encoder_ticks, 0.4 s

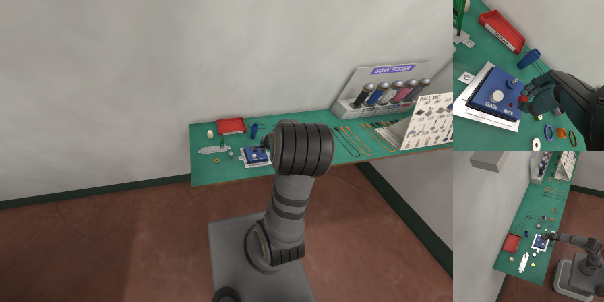R joints -2 14 -23 127 70 5 -70, 467 -131 868, 1 -3 -100, 95 -30 2, 12, tips 13 26 104, 21 50 105, 5 50 105. Torso joints 503. Base. Camera 14 145 1470, 62 -12 -78, -18 -98 0
2020,2213,1787,3490,2847,2103,1256,12,13,26,104,21,50,105,5,50,105,503,0,0,2048

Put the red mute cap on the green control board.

2037,2248,1798,3501,3343,2125,770,0,14,34,103,19,46,104,5,48,105,503,0,0,2048
